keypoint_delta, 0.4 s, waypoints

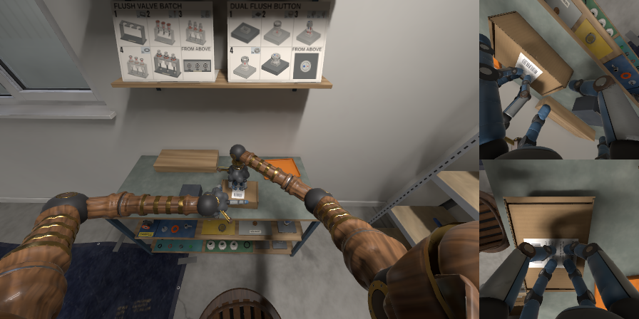R -7 811 599, 0 100 1, 76 -1 65, 27, tips 0 -21 179, 25 1 181, 2 25 181, -20 1 180. L -108 771 474, 5 82 58, -6 58 -81, 60, tips 0 40 179, 146 0 158, 0 -40 179, -146 0 158. Base. Camera 916, 0 70 72, 100 0 0

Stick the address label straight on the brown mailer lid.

R499511490505499504495499496t500502500i495499498m498496498r500499500 L437502475502483542501460523t500501500i500500500m500500500r500500499 B500500500
